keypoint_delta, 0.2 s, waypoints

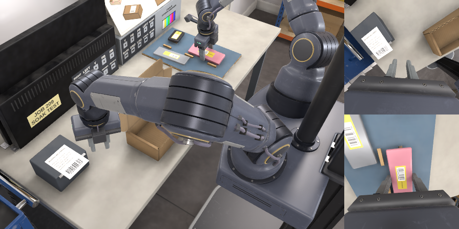R 170 844 1134, 12 98 18, 55 -22 81, 58. L -172 714 540, -6 99 9, 95 3 31, 26. Base. Camera 875, 2 74 68, 100 -3 0

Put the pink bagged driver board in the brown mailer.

R499476497503499503498501495 L500500500500500500500500500 B500500500
